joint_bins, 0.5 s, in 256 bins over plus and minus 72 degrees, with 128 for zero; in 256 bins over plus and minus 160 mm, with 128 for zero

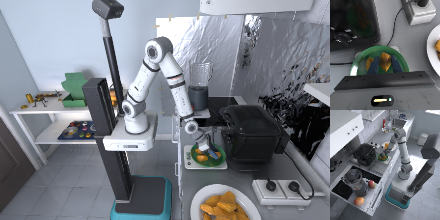R joints 31 27 134 -45 -23 -159, 518 -208 66, 62 -6 -78, -8 -100 1, 35. Torso joints 590. Base. Camera 331 -857 736, -9 85 -52, 100 7 -5

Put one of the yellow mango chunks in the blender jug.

112 96 137 128 140 134 78 128 128 128 128
